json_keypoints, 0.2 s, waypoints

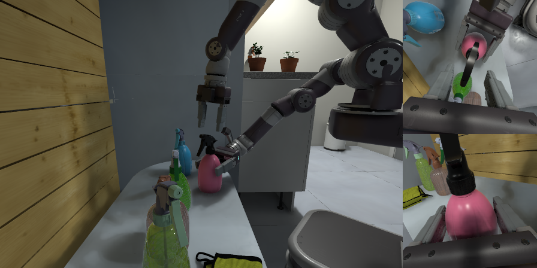R 426 361 538, 0 99 -17, 100 0 0, 80. L 420 360 682, 8 5 -100, -97 -23 -9, 55. Camera 15 823 786, 68 -71 -21, -72 -69 0
{"right": {"points": [425.2, 242.6, 558.4, 375.7, 361.0, 537.7, 475.5, 360.7, 537.9]}, "left": {"points": [409.9, 353.3, 801.0, 383.2, 351.3, 678.2, 455.8, 368.3, 684.9]}}

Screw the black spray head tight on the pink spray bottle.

{"right": {"points": [425.2, 242.7, 559.2, 378.0, 360.8, 538.1, 472.1, 361.0, 538.5]}, "left": {"points": [424.6, 349.9, 795.5, 389.0, 335.4, 675.9, 458.0, 364.4, 675.2]}}
